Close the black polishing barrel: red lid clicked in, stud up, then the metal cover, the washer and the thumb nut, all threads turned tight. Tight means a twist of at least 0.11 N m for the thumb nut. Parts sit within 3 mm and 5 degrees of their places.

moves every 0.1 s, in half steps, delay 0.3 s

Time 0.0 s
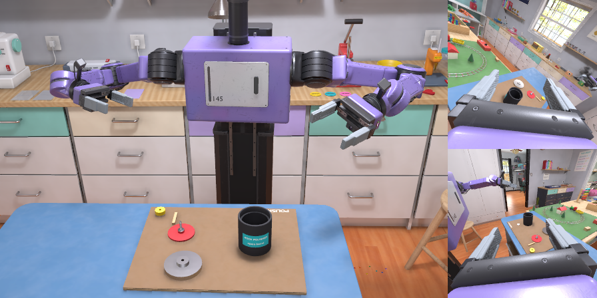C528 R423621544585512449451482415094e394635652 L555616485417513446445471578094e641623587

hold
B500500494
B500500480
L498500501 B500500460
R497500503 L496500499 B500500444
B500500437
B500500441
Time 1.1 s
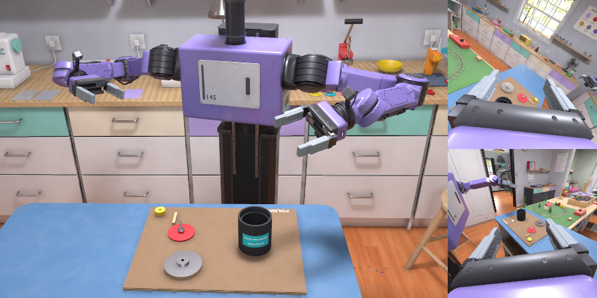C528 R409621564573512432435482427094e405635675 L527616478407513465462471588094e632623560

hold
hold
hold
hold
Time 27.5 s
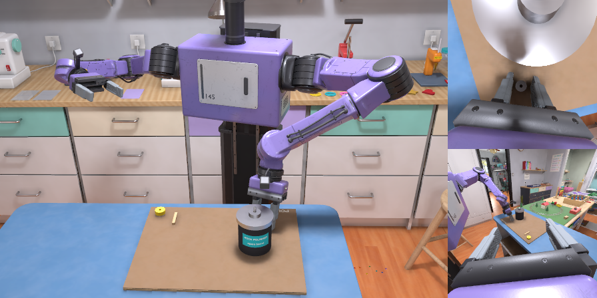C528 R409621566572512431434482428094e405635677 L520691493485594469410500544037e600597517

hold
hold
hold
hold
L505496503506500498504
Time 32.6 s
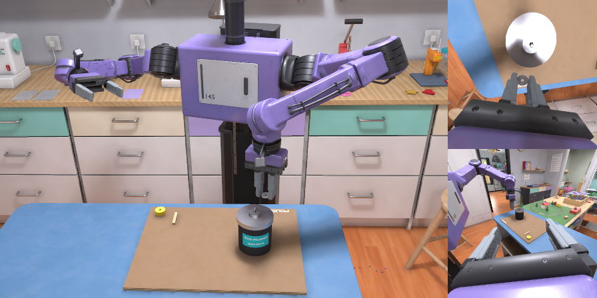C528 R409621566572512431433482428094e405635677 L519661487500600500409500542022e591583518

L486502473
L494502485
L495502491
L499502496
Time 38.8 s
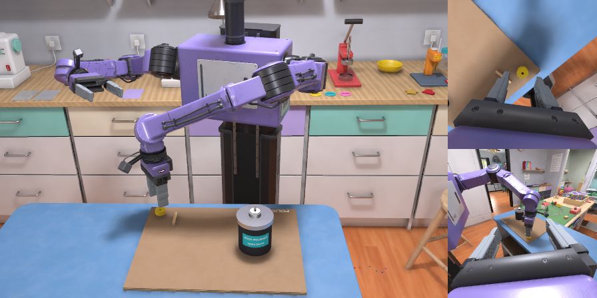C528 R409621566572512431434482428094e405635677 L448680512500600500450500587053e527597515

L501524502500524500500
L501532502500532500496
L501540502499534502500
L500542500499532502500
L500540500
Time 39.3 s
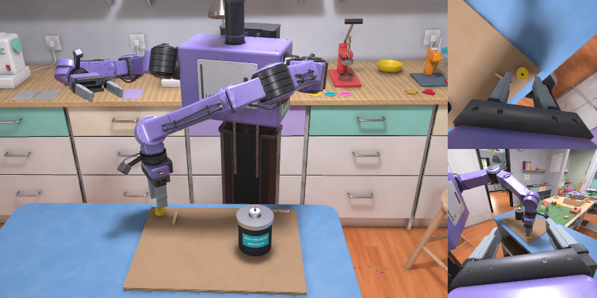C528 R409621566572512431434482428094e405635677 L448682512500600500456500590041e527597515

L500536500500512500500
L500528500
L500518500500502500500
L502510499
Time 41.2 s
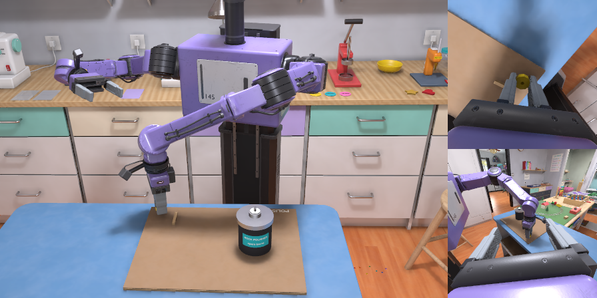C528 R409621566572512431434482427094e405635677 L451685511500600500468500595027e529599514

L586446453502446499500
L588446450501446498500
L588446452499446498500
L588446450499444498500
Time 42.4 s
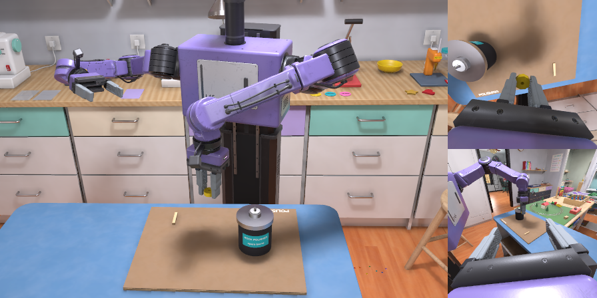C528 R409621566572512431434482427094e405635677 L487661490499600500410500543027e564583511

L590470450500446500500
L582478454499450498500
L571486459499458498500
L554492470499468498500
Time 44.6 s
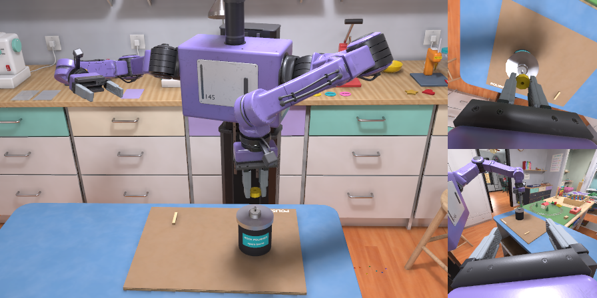C528 R409621566572512431434482428094e405635677 L513653475500600500401500489027e585581516

L500526500
L500520500
L500516500
L500512500
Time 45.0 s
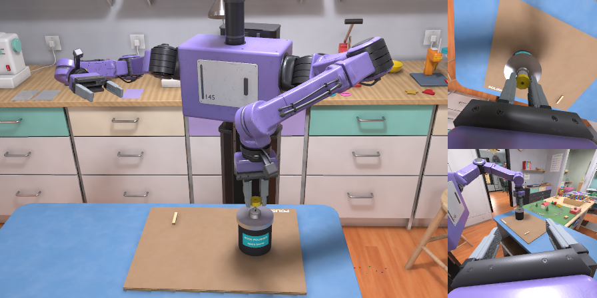C528 R409621566572512431434482428094e405635677 L514660475500600500401500489027e585584515

hold
hold
L500504500500546500500
L500504500500592500500
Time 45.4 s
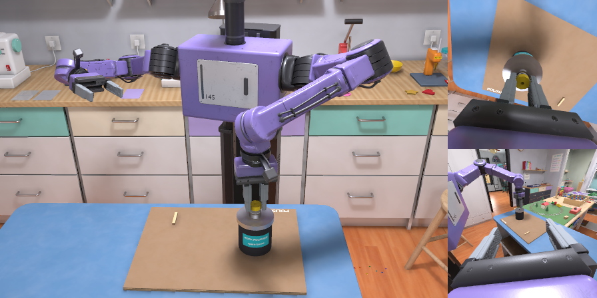C528 R409621566572512431434482428094e405635677 L513663475500600500401500489027e584585514

L500506500500634500500
L500506500500652500500
L500508500500658500500
L500508500500660500500
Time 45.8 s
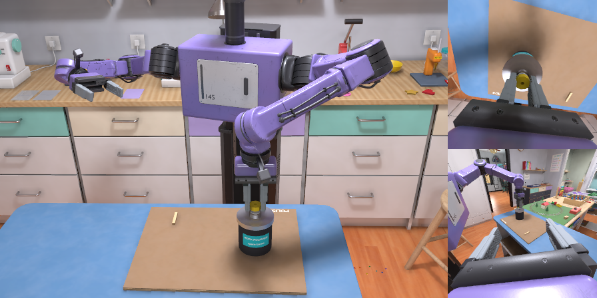C528 R409621566572512431434482428094e405635677 L513663475500600499403500522027e584585514

L500510500502660499500
L500510500502660499500
L500510500500660500500
L500510500500660500500
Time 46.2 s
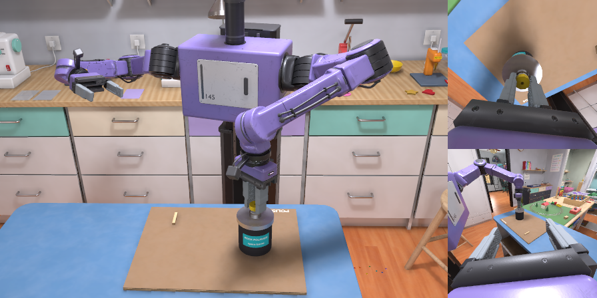C528 R409621566572512431434482428094e405635677 L513663475500600499441500581027e584585514

L500510500500660500500
L500508500500660500500
L500508500500660500500
L500506500500660500500
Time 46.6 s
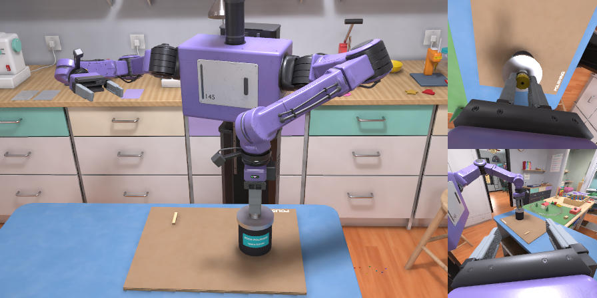C528 R409621566572512431434482428094e405635677 L513663475499600500520500598027e584585514

L500506500499660498500
L500504500499660498500
L500504500500660500500
L500504500500652500500
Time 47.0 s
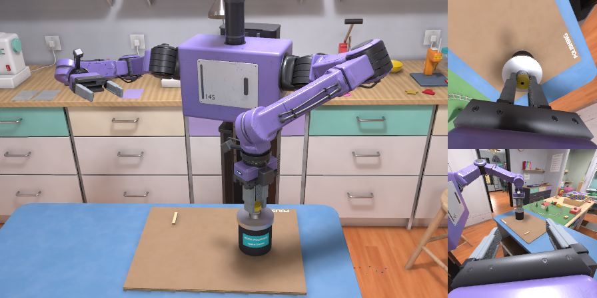C528 R409621566572512431434482428094e405635677 L513663475500600500590500543027e584585514

L500504500500614500500
L500504500500570500500
hold
hold
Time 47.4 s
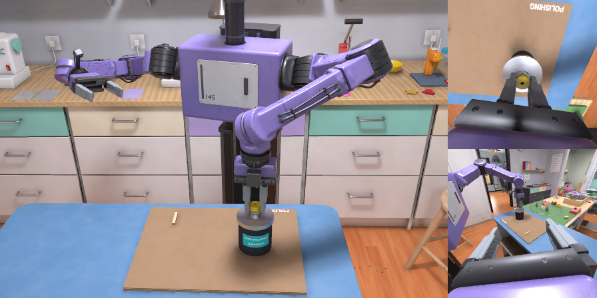C528 R409621566572512431434482428094e405635677 L513663475500600500596500474027e584585514

hold
hold
L500500500
hold
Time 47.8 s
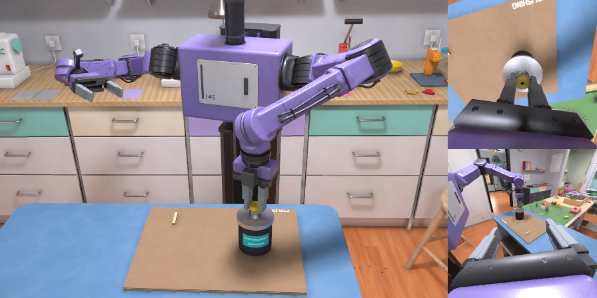C528 R409621566572512431434482428094e405635677 L513663475500600500589500454027e584585514

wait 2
L500502500500456500513
L500502500500410500500
L500502500500370500500
L500500500500354500500
L500500500500348500500
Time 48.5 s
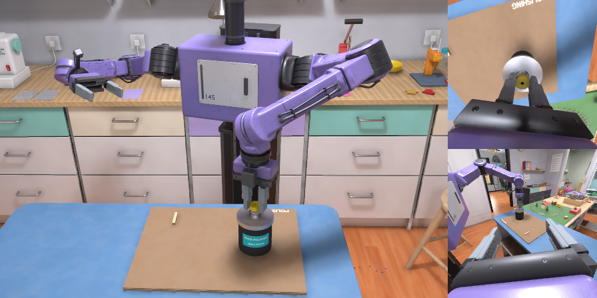C528 R409621566572512431434482428094e405635677 L513663475500600500590500456040e584585514

L500500500500346500500
L500500500500344500500
L500500500500344500500
L500500500500346500500
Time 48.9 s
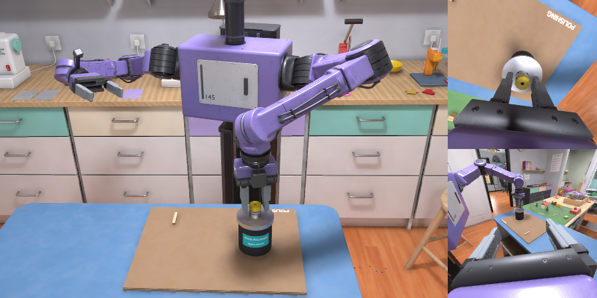C528 R409621566572512431434482428094e405635677 L513663475500600500597500524040e584585514

L500500500500346500500
L500500500500346500500
L502500499500346500500
L502498499500346500500
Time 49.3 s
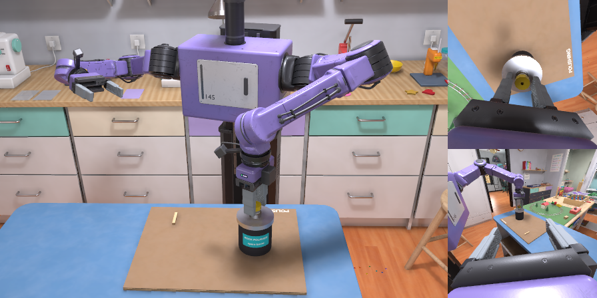C528 R409621566572512431434482428094e405635677 L513663475500600500549500587040e584585514

L500498500500346500500
L500498500500346500500
L500500500500344500500
L500500500500344500500
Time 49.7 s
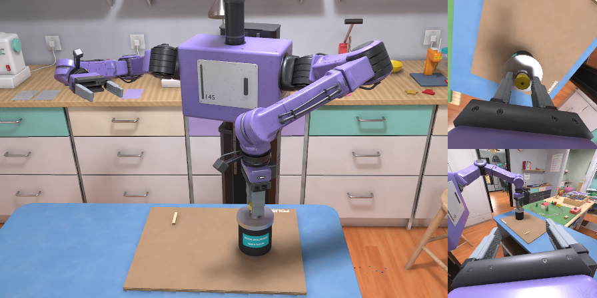C528 R409621566572512431434482428094e405635677 L514663475500600500471500596040e584586514

L500500500500344500500
L500500500500346500500
L500500500499346498500
L501500502499346498500
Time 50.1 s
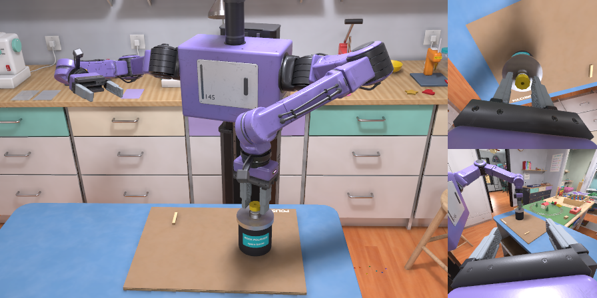C528 R409621566572512431434482428094e405635677 L513663475500600500411500545040e585586514

L501500502500346500500
L500500500500346500500
L500500500500346500500
L500500500500344500500
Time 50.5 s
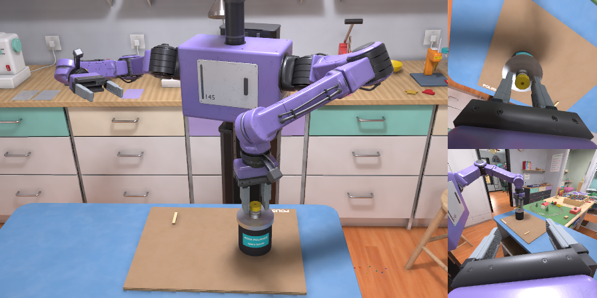C528 R409621566572512431434482428094e405635677 L513663475500600500409500458040e585586514

L500500500500344500500
L500500500500344500500
L500498500500354500500e498496501
L502498499500390500500
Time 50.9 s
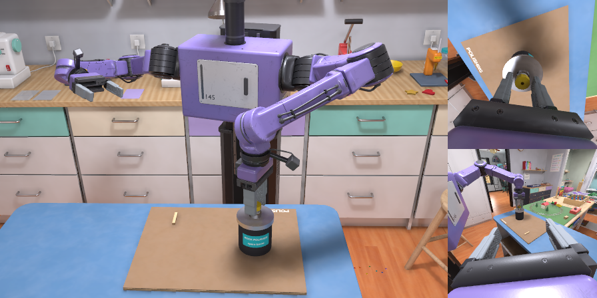C528 R409621566572512431434482428094e405635677 L513663475500600500468500405040e585587514

hold
L500500500
hold
hold
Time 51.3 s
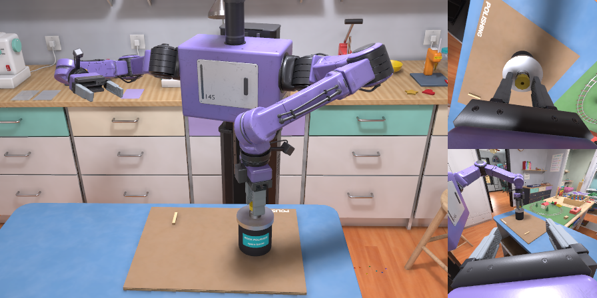C528 R409621566572512431434482427094e405635677 L513663475500600500533500406040e585587514

hold
L500500500500544500460
L500502500500590500500
L500502500500630500500
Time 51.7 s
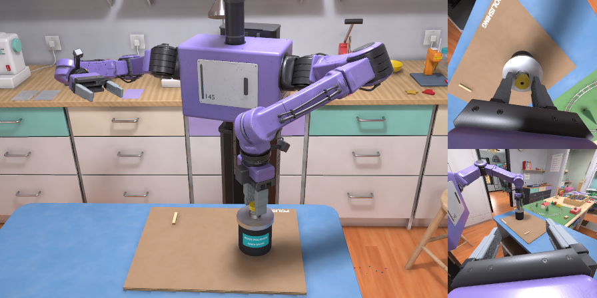C528 R409621566572512431434482428094e405635677 L513663475500600500545500410040e585586514

L500504500500646500500
L500504500500652500500
L500506500500654500500
L500506500500654500500
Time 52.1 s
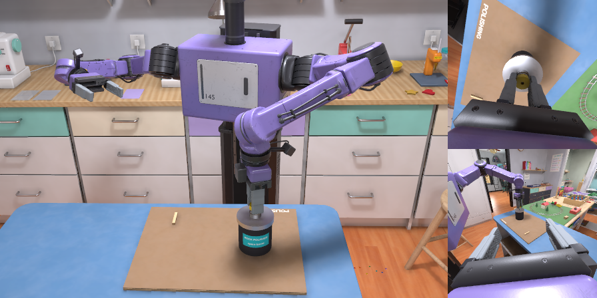C528 R409621566572512431434482428094e405635677 L513663475500600500513500401027e585586514

L500508500500654500500
L500508500500654500500
L500508500500654500500
L500508500500654500500
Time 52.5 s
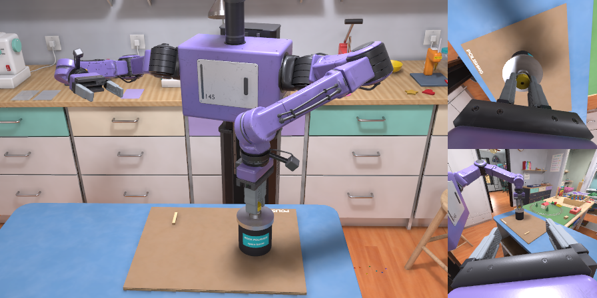C528 R409621566572512431434482428094e405635677 L513663475500600500431500428027e585586514

L500508500500654500500
L500508500500656500500
L500508500500656500500
L500508500500656500500
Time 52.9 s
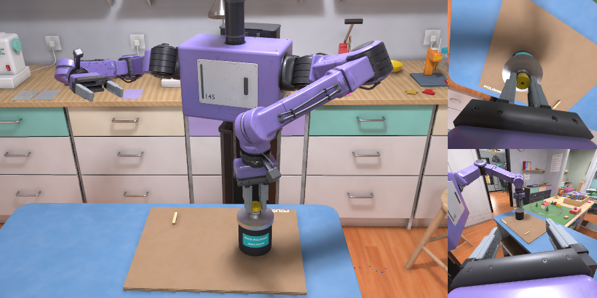C528 R409621566572512431434482428094e405635677 L513663475500600499401500490027e585586514

L500508500500654500500
L500508500500654500500
L500508500500654500500
L500508500500654500500
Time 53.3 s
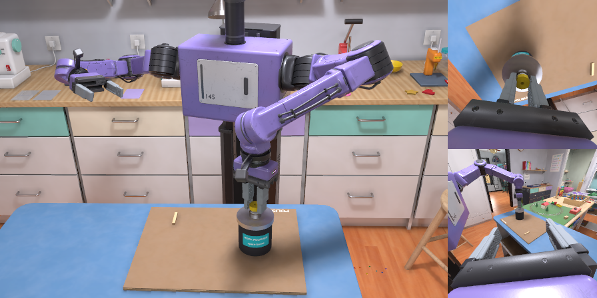C528 R409621566572512431434482428094e405635677 L513663475500600500424500565027e585585514

L500508500500656500500
L500506500500656500500
L500506500500656500500
L500504500500654500500
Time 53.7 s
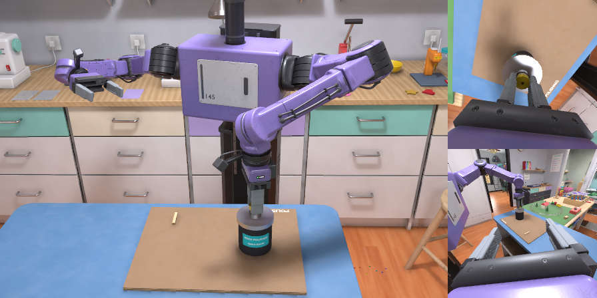C528 R409621566572512431434482428094e405635677 L513663475500600500494500600027e584585514

L500504500500654500500
L500502500500654500500
L500502500500654500500
L500500500500654500500
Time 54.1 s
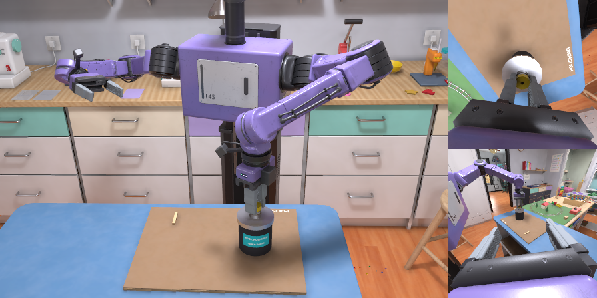C528 R409621566572512431434482428094e405635677 L513663475500600500568500573027e584585514

L500500500500648500500
L500500500500610500500
L500500500500566500500
hold
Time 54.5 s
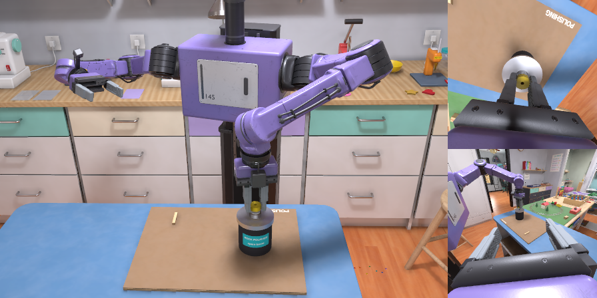C528 R409621566572512431434482428094e405635677 L513663475500600500600500492027e584585514

hold
hold
hold
L500500500500456500513
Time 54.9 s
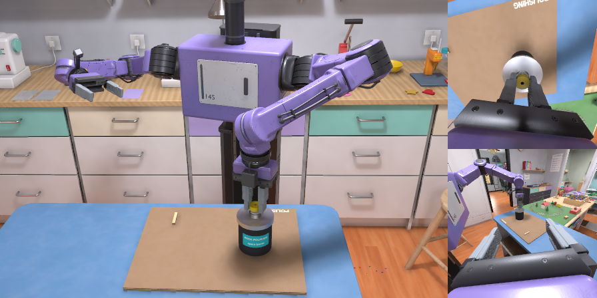C528 R409621566572512431434482428094e405635677 L513663475500600500590500456027e584585514

L500500500500410500500
L500500500500368500500
L500500500500352500500
L500500500500346500500
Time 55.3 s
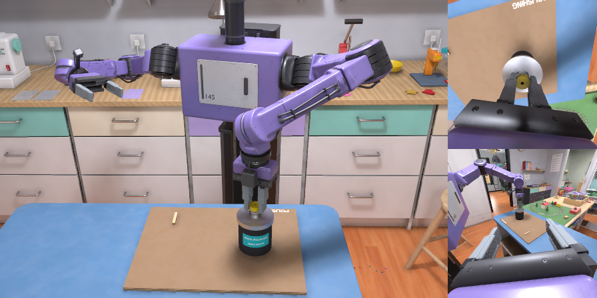C528 R409621566572512431434482427094e405635677 L513663475500600500593500462040e584585514

L500498500500344500500
L500498500500344500500
L500498500500342500500
L500500500500344500500
